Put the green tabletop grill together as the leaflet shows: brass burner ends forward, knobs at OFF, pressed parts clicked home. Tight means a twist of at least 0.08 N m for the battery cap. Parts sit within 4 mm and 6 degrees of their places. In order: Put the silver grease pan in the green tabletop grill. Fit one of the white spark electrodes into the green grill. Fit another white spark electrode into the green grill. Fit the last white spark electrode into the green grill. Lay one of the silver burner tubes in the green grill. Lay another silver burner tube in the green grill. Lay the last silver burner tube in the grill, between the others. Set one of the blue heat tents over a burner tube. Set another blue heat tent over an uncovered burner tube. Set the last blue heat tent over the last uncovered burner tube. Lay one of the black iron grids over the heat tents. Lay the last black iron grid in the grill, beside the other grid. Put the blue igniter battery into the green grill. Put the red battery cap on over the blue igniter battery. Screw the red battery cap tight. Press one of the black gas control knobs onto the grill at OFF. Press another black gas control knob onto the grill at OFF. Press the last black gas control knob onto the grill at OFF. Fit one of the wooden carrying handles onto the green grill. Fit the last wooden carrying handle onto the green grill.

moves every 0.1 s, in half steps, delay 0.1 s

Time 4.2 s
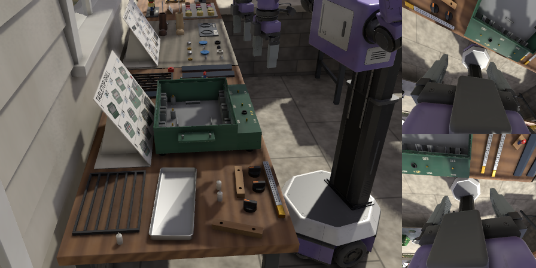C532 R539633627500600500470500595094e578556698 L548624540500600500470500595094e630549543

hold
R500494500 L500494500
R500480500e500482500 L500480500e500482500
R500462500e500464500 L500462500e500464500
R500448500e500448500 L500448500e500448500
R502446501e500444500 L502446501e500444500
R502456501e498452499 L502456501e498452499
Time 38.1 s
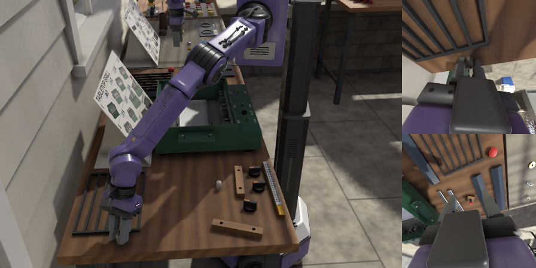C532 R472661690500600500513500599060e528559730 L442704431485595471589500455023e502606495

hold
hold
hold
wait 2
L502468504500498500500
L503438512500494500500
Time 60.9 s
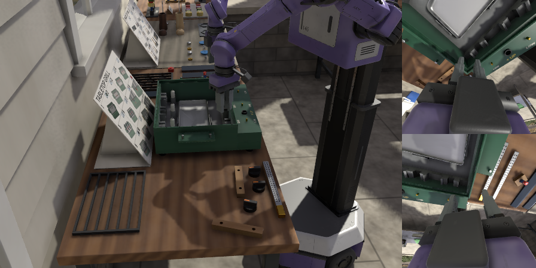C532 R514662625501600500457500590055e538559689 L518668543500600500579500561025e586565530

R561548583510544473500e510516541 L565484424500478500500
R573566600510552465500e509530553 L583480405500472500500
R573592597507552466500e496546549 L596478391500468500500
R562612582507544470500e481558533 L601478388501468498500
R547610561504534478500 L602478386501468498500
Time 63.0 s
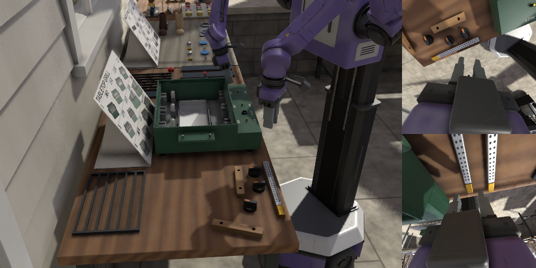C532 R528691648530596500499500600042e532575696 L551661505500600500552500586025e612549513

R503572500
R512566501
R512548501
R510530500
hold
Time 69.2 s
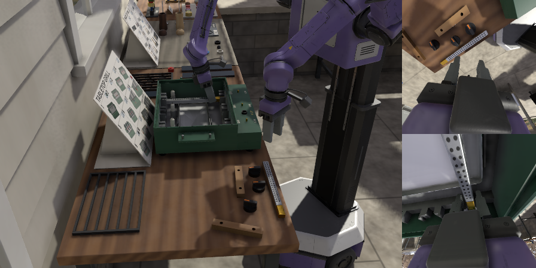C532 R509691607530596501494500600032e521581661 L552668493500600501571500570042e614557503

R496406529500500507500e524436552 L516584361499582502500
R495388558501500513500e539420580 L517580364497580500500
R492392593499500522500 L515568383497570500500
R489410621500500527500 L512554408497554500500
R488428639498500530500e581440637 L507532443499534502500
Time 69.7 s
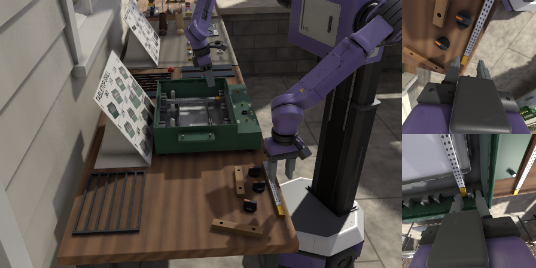C532 R508674615523597501494500600032e526568672 L554685466501600501598499521042e617579489

R489440642499500532500e590458639 L503514472
R493454623500500527500
R495466595499498522500
R498480558501498513500
R497492528
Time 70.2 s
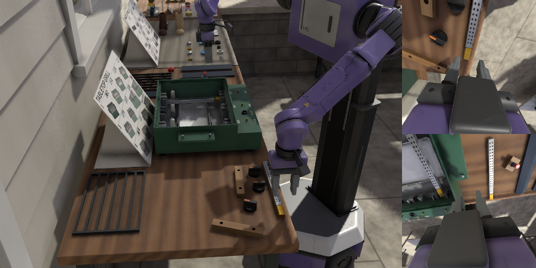C532 R506662641503600499495501600032e543559698 L556689459500600501600500506042e617585486

hold
hold
hold
hold
hold
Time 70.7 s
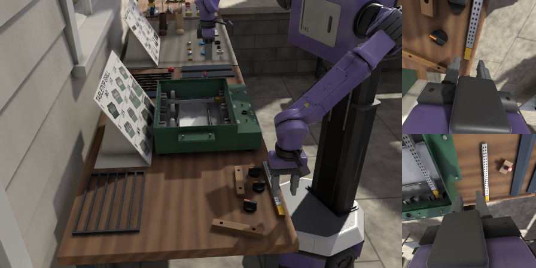C532 R506661644500600500494500600032e546559701 L555689458500600500600500506042e617585487

hold
hold
L495514516
L493530530500502500500
L491556536
L495572528
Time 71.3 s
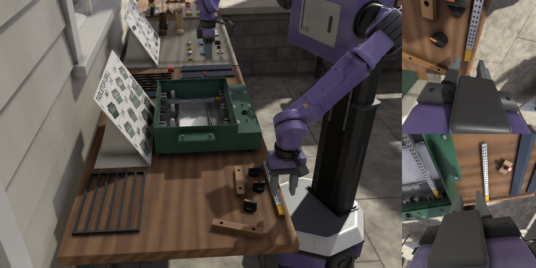C532 R506661644500600500494500600032e546559701 L555692461500600500600500506042e615586487

L495576516
L499570509
L500550503499500502500
L502532501
L500514500
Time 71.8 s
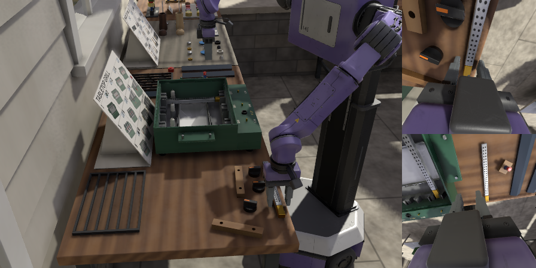C532 R506661644500600500494500600032e546559701 L554705464501600501600499505042e611593488

hold
hold
L500500500500500500460
L500500500500500500460
L500500500500500500476
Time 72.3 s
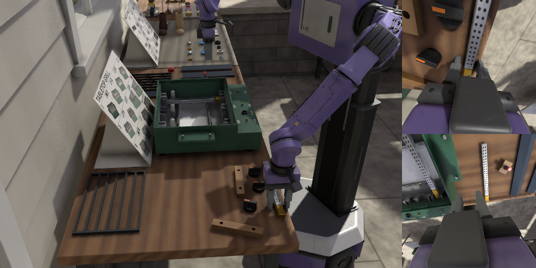C532 R506661644500600500494500600032e546559701 L554706464500600500600500505019e610594488

hold
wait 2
L500466500
L499428502e525456493
L491384516500492500500
L483358537500480500500
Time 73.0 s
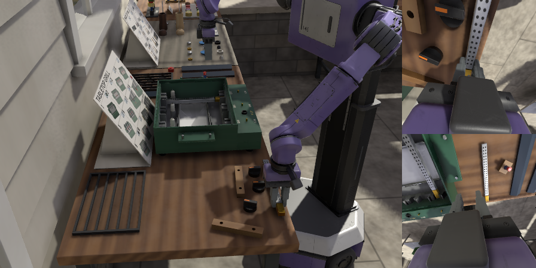C532 R506661644500600500494500600032e546559701 L554700464500600500600500505020e613588488

L470352565501466498500
L458358588501454498500
L446382612501442498500
L439408629503432500500
L433440644503426500500
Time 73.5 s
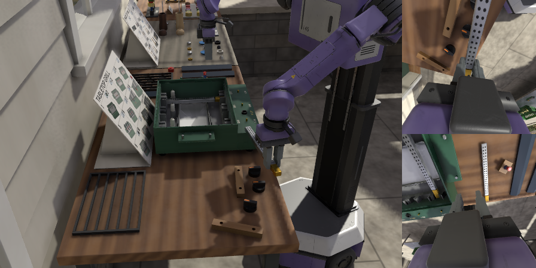C532 R506661644500600500494500600032e546559701 L547675477499600499596501529020e614570494

L429466653503420500500e427454591
L425482658501418498500e419470599
L424490660503418500500
L422492659502418501500
L423492661502416501500
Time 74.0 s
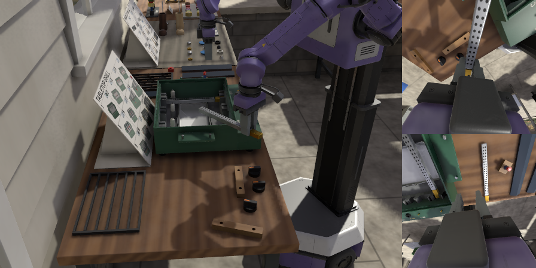C532 R506661644500600500494500600032e546559701 L531666511501600500561500579020e596560518

L424492660502416501500
L425494658502418501500
L433510641502426501500
L443530619502438501500e454546570
L463554579502458501500e462554532
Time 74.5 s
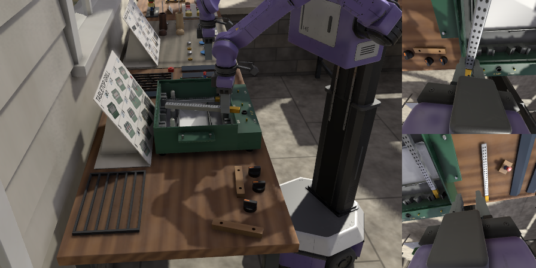C532 R506661644500600500494500600032e546559701 L517666540501600500513500599020e585562538

L480566542e470556498
L492554514e482540487
L497532500500498503500
L500510497
hold
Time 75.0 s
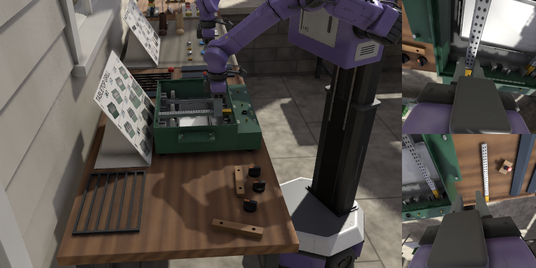C532 R506661644500600500494500600032e546559701 L512676550501600500495500600020e579571541

hold
hold
hold
L501504498
L500508500
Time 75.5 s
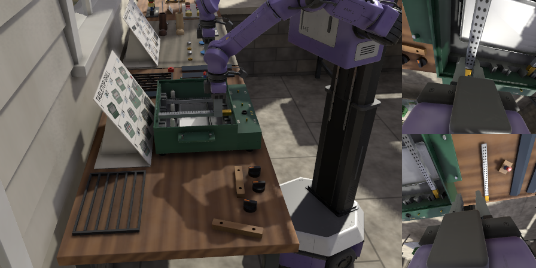C532 R506661644500600500494500600032e546559701 L512676550500600500495500600020e579572541

L500518500
L500522500
L500518500
hold
hold
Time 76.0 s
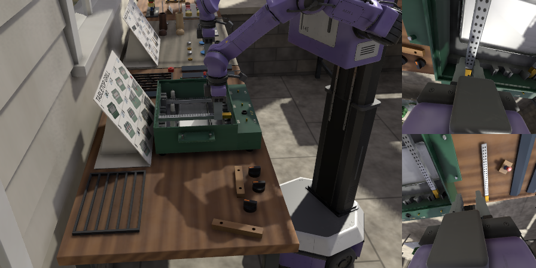C532 R506661644500600500494500600032e546559701 L512680550500600500495500600020e579574541

hold
hold
L500524500
L498550499
L501568498
L500568500e486548492
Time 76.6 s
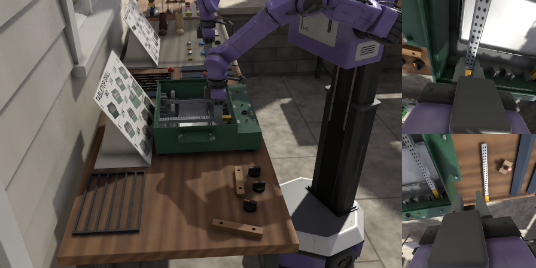C532 R506661644500600500494500600032e546559701 L513685550500600500495500600020e577578541

L500548500
L500526500
hold
hold
hold
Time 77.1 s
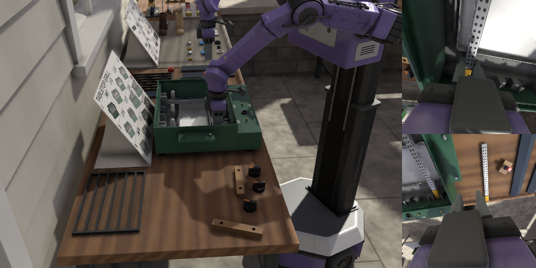C532 R506661644500600500494500600032e546559701 L512693550500600500495500600020e575583540

hold
R521520515502500494510 L500500500500500500512
R544544534502500487500e501520523
R573572555501500478500e501534536
R590590570501498471500e501546543 L502494501
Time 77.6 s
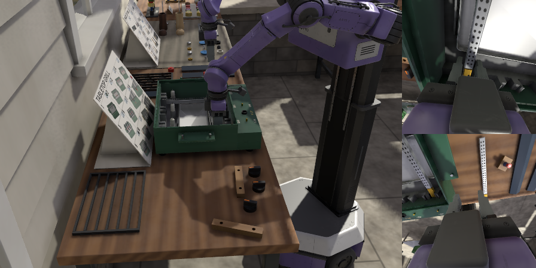C532 R510665647504600501494500600042e546560702 L512693550500600500495500600032e575583540

R603602577501498468500e498550540 L501464498
R604602578503498468500e494548533 L506430492
R592588567503498472500e487530511 L524396470
R575568554504498478500e485518497 L548382444
R547542531e487510493 L575392413
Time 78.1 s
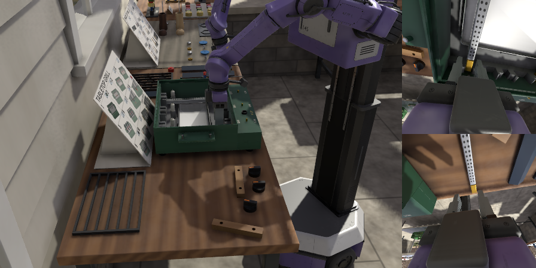C532 R529685662525597502493500600042e545569709 L514681547500600500495500600032e578576539

R524520515e494504495 L594414393
R508506503500500497500e497500498 L608438378
Re498498499 L614456373
L616464369
L614470373
